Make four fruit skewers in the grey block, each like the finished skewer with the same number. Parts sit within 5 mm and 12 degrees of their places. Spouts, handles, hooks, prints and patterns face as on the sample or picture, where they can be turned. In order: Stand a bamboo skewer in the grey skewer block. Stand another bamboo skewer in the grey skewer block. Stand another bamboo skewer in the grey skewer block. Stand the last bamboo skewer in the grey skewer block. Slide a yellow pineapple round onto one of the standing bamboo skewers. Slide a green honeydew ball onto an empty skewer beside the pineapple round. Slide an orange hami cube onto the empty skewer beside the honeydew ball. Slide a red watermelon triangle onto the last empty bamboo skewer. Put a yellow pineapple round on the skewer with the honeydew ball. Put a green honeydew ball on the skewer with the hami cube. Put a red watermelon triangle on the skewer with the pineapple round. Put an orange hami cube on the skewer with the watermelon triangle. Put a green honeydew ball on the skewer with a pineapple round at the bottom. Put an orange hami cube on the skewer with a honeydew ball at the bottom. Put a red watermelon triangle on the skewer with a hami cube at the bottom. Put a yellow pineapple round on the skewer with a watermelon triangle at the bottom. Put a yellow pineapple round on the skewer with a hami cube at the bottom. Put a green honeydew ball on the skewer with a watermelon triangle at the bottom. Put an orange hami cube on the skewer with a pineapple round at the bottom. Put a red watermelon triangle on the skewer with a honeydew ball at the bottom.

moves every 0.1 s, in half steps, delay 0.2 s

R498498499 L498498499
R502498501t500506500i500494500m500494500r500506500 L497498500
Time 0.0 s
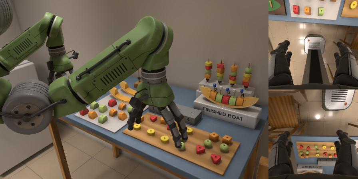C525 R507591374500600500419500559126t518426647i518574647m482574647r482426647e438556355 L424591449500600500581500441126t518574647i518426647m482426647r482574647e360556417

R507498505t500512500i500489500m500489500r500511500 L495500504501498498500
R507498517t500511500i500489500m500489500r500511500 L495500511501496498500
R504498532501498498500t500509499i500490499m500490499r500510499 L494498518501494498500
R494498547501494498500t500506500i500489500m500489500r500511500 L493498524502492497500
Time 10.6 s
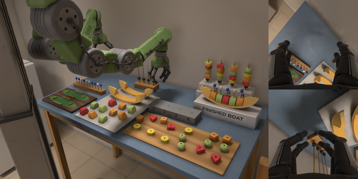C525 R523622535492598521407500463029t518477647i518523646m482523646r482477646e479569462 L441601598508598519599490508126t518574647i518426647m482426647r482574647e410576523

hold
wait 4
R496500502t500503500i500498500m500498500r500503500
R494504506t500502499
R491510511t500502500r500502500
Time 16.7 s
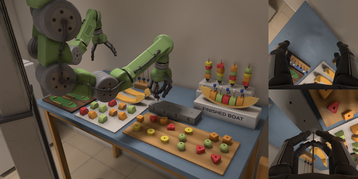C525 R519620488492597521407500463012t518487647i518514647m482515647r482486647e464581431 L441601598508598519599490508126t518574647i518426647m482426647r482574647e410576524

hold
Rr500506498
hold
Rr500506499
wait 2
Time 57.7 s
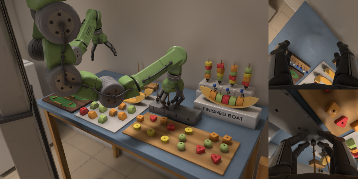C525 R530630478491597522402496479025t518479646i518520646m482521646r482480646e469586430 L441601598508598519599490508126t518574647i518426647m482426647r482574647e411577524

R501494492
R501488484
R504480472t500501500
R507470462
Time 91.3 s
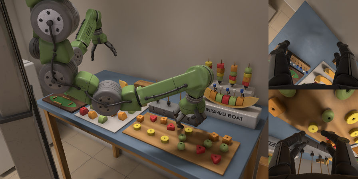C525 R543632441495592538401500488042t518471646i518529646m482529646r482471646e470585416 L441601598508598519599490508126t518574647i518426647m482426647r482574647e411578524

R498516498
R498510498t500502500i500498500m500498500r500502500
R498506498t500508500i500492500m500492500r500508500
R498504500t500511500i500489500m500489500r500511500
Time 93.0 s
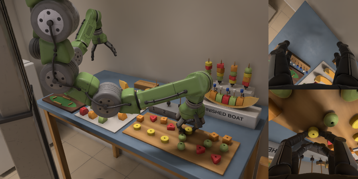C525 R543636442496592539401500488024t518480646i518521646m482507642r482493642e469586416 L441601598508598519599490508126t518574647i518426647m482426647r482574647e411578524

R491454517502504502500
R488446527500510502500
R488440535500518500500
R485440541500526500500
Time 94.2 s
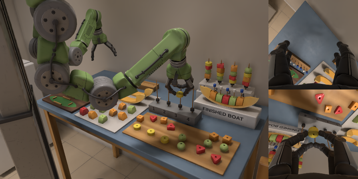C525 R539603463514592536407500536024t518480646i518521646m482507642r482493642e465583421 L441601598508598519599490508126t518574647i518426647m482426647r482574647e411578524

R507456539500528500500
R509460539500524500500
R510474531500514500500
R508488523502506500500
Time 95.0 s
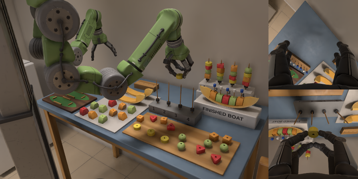C525 R543590476523592531421499561024t518480646i518521646m482507642r482493642e472578430 L441601598508598519599490508126t518574647i518426647m482426647r482574647e411578524

hold
hold
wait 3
R504512496
R508524497
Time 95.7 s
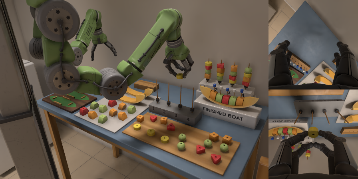C525 R543590476524592531421500561024t518480646i518521646m482507642r482493642e472578430 L441601598508598519599490508126t518574647i518426647m482426647r482574647e411578524

R506528496
R502528498
R498526498
R496526498
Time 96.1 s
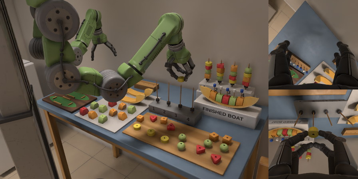C525 R545595476524592531421500561024t518480646i518521646m482507642r482493642e472580429 L441601598508598519599490508126t518574647i518426647m482426647r482574647e411578524

R496532498
R496542498
R496554498
R496562500
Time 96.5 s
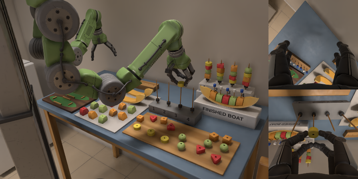C525 R544601476524592531421500561024t518480646i518521646m482507642r482493642e470584428 L441601598508598519599490508126t518574647i518426647m482426647r482574647e411577524

R496566500
R496566498
R494564498
R494562498
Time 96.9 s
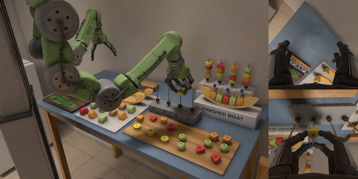C525 R544612476524592531421500561024t518480646i518521646m482507642r482493642e466588427 L441601598508598519599490508126t518574647i518426647m482426647r482574647e411578525

R496548498
R496530498
R498516498
hold
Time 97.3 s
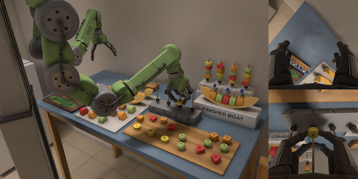C525 R543623476524592531421500561024t518480646i518521646m482507642r482493642e463592425 L441601598508598519599490508126t518574647i518426647m482426647r482574647e411578524

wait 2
Rt500509497i500487496r500502499
Rt500503499i500495499m500499500r500501500
Rt500499500i500501500m500501500r500499500
Rt500499500i500501500
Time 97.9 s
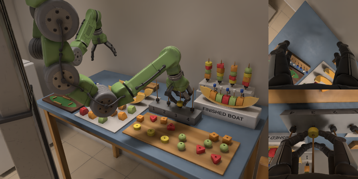C525 R543624476524592531421500561024t518480646i518521646m482507642r482493642e463592425 L441601598508598519599490508126t518574647i518426647m482426647r482574647e411578525

Rt500498500i500501500m500502500r500498500
Rt500498500i500502500m500503500r500497500
Rt500495500i500505500m500508501r500492501
Rm500513503r500487503
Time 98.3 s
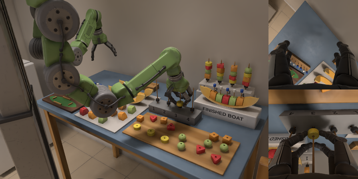C525 R543625476524592531421500561029t518478646i518523646m482508642r482492642e462592425 L441601598508598519599490508126t518574647i518426647m482426647r482574647e411578524

Rt500498500i500503500m500513504r500487504
Ri500499500m500510503r500490503
R498498498m500506502r500494502
R498492498
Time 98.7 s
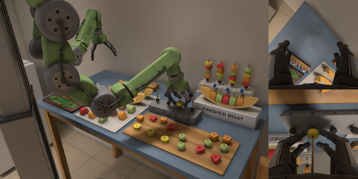C525 R543625476524592531421500561038t518474646i518527646m482519645r482481644e462592425 L441601598508598519599490508126t518574647i518426647m482426647r482574647e411577524

R498480498m500502500
R498464498
R500448498m500501500r500499500
R501432492500502500500
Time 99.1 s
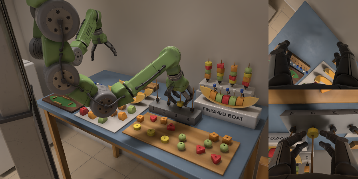C525 R543624476524592531421500561036t518474646i518526646m482525646r482475646e463592425 L441601598508598519599490508126t518574647i518426647m482426647r482574647e411577524

R499422484
R500426476500504502500
R500440468500508502500t500498500i500502500m500502500r500498500
R501460458500518500500
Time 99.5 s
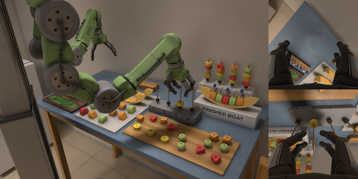C525 R543610474525592531421500562036t518474646i518526646m482526646r482474646e466588426 L441601598508598519599490508126t518574647i518426647m482426647r482574647e411577524

R501474450498528500500
R503488452498532500500m500501500
R503498458500536500500
R504504464500538500500
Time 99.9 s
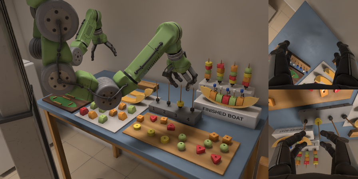C525 R544600466528592528430500571039t518472646i518527646m482527646r482473646e467585425 L441601598508598519599490508126t518574647i518426647m482426647r482574647e411578524

R504508468500536500500
R502510470500536500500e490504495
R504510470500538500500e492502497
R504510470498538500500e494502500
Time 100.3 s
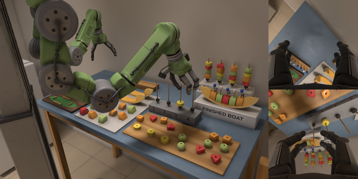C525 R545600458534592519452500588040t518472646i518528646m482528646r482472646e464587423 L441601598508598519599490508126t518574647i518426647m482426647r482574647e411577524

R504512470498536500500
R506512470500536500500
R508512470500536500500
R508514470500536500500
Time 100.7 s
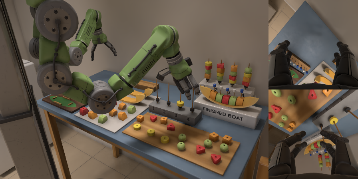C525 R546603451538592508479500598040t518472646i518528646m482528646r482472646e462588423 L441601598508598519599490508126t518574647i518426647m482426647r482574647e411577524

R508514470500538500500
R510512473500538500500
R510514473500536500500
R510514473500536500500
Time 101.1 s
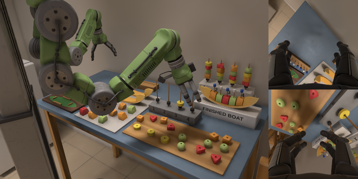C525 R549606444539592497507500600040t518472646i518528646m482528646r482472646e463589423 L441601598508598519599490508126t518574647i518426647m482426647r482574647e411577524

R510514471498536500500
R512514471498536500500
R514514473500538500500
R514514475500538500500
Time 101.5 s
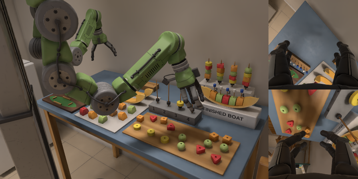C525 R551609438536592486535500594040t518472646i518528646m482528646r482472646e465589424 L441601598508598519599490508126t518574647i518426647m482426647r482574647e411577524

R514514475500536498500
R514514473500536498500
R516514473500536500500
R516514473500536500500
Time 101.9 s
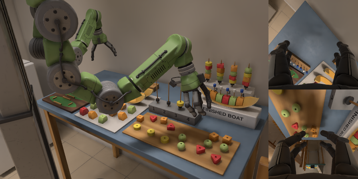C525 R554613432531592477560500580040t518472646i518528646m482528646r482472646e469589424 L441601598508598519599490508126t518574647i518426647m482426647r482574647e411577524

R516514473500536500500
R518514473500536500500
R520516473500538500500
R522518469500538498500
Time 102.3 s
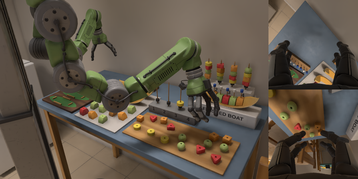C525 R558616426523592469580500560040t518472646i518528646m482528646r482472646e475588425 L441601598508598519599490508126t518574647i518426647m482426647r482574647e411577524

R525522464500534498500
R529526458500530500500
R531526458500524500500
R524524466500514498500
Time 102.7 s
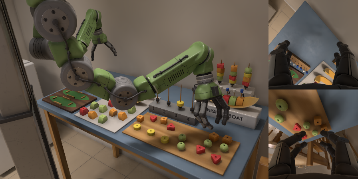C525 R563621419514592464594500535040t518472646i518528646m482528646r482472646e483586425 L441601598508598519599490508126t518574647i518426647m482426647r482574647e411577524

R514518475500506498500
R505510486
hold
hold
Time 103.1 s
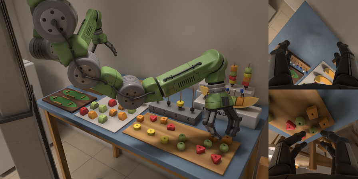C525 R569626412509592462597500523040t518472646i518528646m482528646r482472646e488584423 L442601598508598519599490508126t518574647i518426647m482426647r482574647e411577524

hold
hold
hold
hold
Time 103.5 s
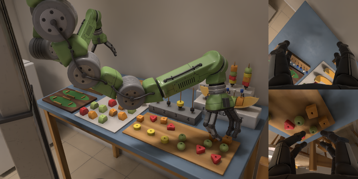C525 R569627411509592462597500523040t518472646i518528646m482528646r482472646e488585423 L441601598508598519599490508126t518574647i518426647m482426647r482574647e411577524

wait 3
R500500496
R501502492
R501506486
R501508480
R501510480
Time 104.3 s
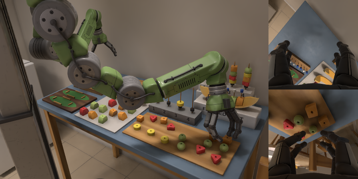C525 R569627410509592462597500523040t518472646i518528646m482528646r482472646e488585423 L441601598508598519599490508126t518574647i518426647m482426647r482574647e411577524

R501514482
R501514486
R498514494
R498518498
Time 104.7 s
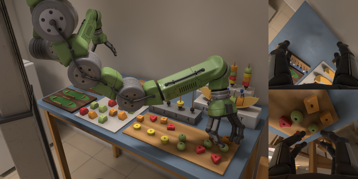C525 R570630406509592462597500523040t518472646i518528646m482528646r482472646e489585421 L441601598508598519599490508126t518574647i518426647m482426647r482574647e411577524

R498520500
R498514500
R498508500t500503500i500498500m500498500r500502500
R498504498t500508500i500492500m500492500r500508500
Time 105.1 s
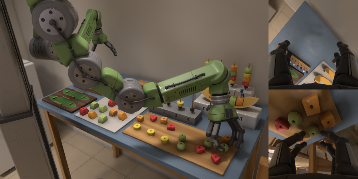C525 R570634406509592462597500523040t518472646i518528646m482528646r482472646e488586421 L441601598508598519599490508126t518574647i518426647m482426647r482574647e411577524

R498502498t500512500i500489500m500488500r500512500
R498502500t500505500i500495500m500495500r500505500
Rt500504498i500494498m500494498r500506498
Rt500507497i500489496m500491496r500509496
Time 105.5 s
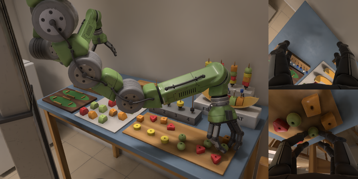C525 R570636406509592462597500523025t518480647i518521647m482520647r482480647e488587421 L441601598508598519599490508126t518574647i518426647m482426647r482574647e411577524

Rt500511496i500484494m500486494r500514494
Rm500489496r500511496
Rt500511497i500484495m500492498r500508498
hold
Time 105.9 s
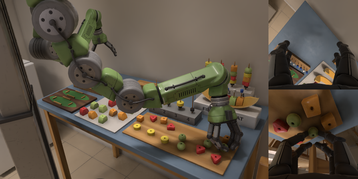C525 R570636406509592462597500523022t518482646i518519646m482509642r482491642e488587421 L441601598508598519599490508126t518574647i518426647m482426647r482574647e411577524

Rt500511496
R498498498
R498492498
R498482500
R496468504
R491458511
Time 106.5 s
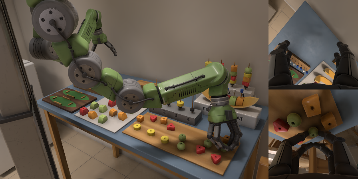C525 R570635406509592462597500523021t518482646i518519646m482507642r482493642e488587421 L441601598508598519599490508126t518574647i518426647m482426647r482574647e411577524

R484450529500494500500
R475448544500488500500
R470452552500480502500
R470458554500472502500
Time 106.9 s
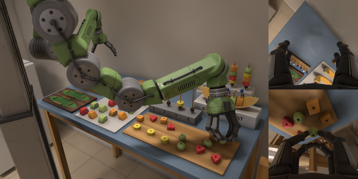C525 R568627409510592462597500525021t518482646i518519646m482507642r482493642e487586422 L441601598508598519599490508126t518574647i518426647m482426647r482574647e411577524

R473466548500466500500
R475474542500464500500
R477478537500462502500
R480480533500462502500
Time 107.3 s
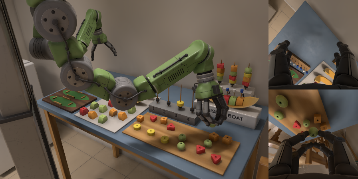C525 R562617421518592465590500544021t518482646i518519646m482507642r482493642e481586425 L441601598508598519599490508126t518574647i518426647m482426647r482574647e411577524

R480482531500464500500
R480484531500464500500
R480484531500464500500
R480482531500464500500
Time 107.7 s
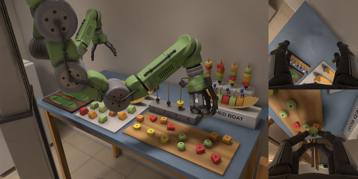C525 R558613429527592471573500568021t518482646i518519646m482507642r482493642e474588426 L441601598508598519599490508126t518574647i518426647m482426647r482574647e411577524

R480482531500464502500
R482482531500464500500
R482484531502464500500
R482484531502464500500
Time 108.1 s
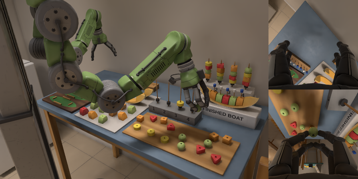C525 R554609436533592479552500586021t518482646i518519646m482507642r482493642e469588425 L441601598508598519599490508126t518574647i518426647m482426647r482574647e411577524

R482484531500464500500
R480484531500464500500
R480482531500462500500
R482482529500462502500
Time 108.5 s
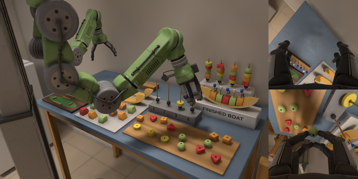C525 R550606444538592490526500597021t518482646i518519646m482507642r482493642e466589425 L441601598508598519599490508126t518574647i518426647m482426647r482574647e411577524

R482484529502464502500e490488497 Le500502500
R482484529502464500500
R482482531500464500500
R482484531500464500500
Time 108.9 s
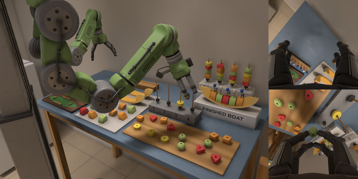C525 R546602451539592501498500600021t518482646i518519646m482507642r482493642e463587425 L441601598508598519599490508126t518574647i518426647m482426647r482574647e411578524

R482484531500464500500
R482484531500464500500
R482482531502464500500
R482484531502462500500
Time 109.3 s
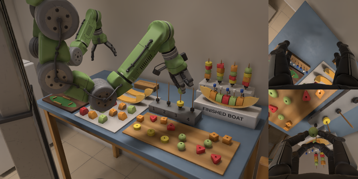C525 R543599459537592511470501595021t518482646i518519646m482507642r482493642e462586425 L441601598508598519599490508126t518574647i518426647m482426647r482574647e411578524

R482484531500462500500
R482482535500464500500
R479478543502464500500
R479478547502464500500
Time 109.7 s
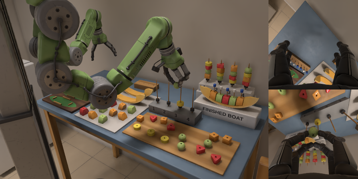C525 R539595466533592521444501583021t518482646i518519646m482507642r482493642e463584426 L441601598508598519599490508126t518574647i518426647m482426647r482574647e411578524

R476478552500470500500
R478480553500478500500
R485486545502488500500
R492494532502494500500
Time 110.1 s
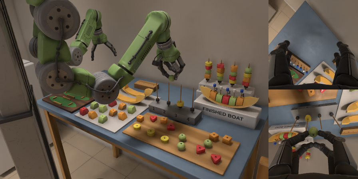C525 R534591477526592529425500566021t518482646i518519646m482507642r482493642e465580428 L441601598508598519599490508126t518574647i518426647m482426647r482574647e411578524

R497498516
hold
hold
hold
